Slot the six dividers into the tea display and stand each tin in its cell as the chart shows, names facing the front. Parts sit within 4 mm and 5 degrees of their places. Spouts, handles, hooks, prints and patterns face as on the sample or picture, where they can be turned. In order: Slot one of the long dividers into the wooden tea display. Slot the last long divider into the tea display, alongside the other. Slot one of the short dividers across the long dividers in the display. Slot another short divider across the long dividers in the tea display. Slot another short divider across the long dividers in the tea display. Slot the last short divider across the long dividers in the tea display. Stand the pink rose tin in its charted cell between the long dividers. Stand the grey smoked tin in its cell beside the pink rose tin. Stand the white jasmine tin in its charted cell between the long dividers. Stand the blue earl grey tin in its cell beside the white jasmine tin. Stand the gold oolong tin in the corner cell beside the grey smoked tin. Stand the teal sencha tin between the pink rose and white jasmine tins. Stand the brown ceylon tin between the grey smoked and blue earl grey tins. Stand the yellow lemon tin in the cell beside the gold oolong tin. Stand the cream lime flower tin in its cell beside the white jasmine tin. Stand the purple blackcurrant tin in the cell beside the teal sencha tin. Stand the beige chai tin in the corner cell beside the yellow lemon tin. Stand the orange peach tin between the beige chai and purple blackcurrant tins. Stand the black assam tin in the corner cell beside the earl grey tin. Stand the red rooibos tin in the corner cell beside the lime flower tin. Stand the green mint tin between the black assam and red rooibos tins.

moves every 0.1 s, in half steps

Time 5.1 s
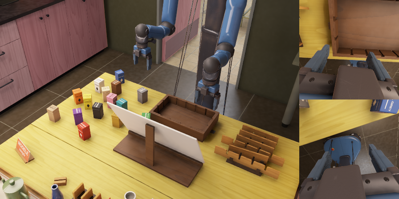C535 R489731662500600500424500565094e529697726 L571731565500600500424500565094e603691635

R500500500500500500468
R493500505
R481502513
R469502523
R460504529
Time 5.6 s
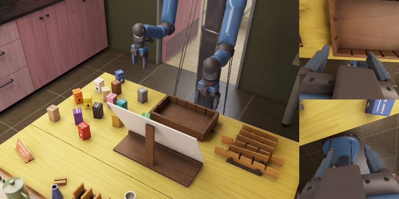C535 R484731665500600500424500565065e529697726 L571731565500600500424500565094e603691635

R458504529
R465504526500500502500
R479500516
R493500507
hold
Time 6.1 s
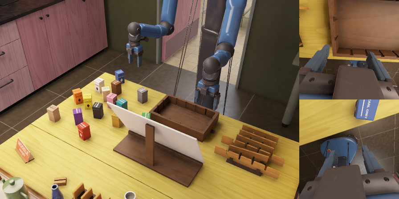C535 R478732670500600500424500565062e528697727 L571731565500600500424500565094e603691635

hold
hold
R500494500 L500494500
R500482500e498482500 L500480500e500482500
R500470500e500468500 L500470500e500468500
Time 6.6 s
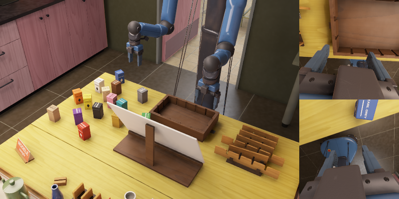C535 R478729670499600500424500565062e528696727 L571728565500600500424500565094e603690635

R500472500e500468500 L500472500e500468502
R500486500e500484500 L502486502e500484502
R500496500
hold
hold
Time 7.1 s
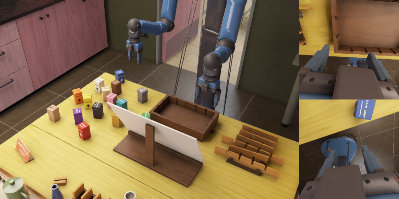C535 R478726670499600500424500565062e528691727 L571725565500600500424500565094e603685635

hold
hold
B502501501
B507504503
B514507506
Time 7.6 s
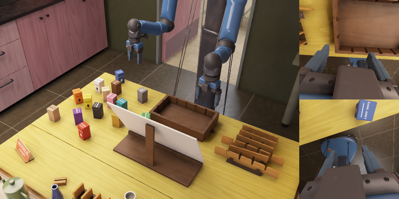C535 R478726668499600499424500565062e528691726 L571725563500600500424500564094e604685634

B520510509
B525513512
B528516513
B531517514
B533518515
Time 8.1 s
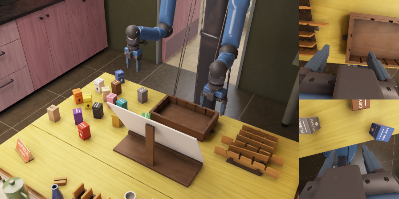C535 R476726647499600500421500561062e524691708 L574725547500600500421500561094e604685619

R502498502 B533518516
B532518516
B530516515
B528515513
B525513511
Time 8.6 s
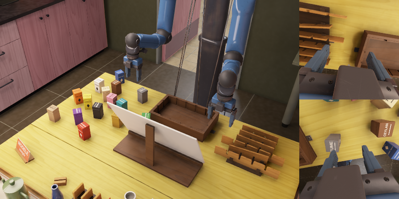C535 R477726619499600500417500556062e521691685 L581725526500600500417500556094e606685601

B520511509
B514508507
B508504504
hold
hold
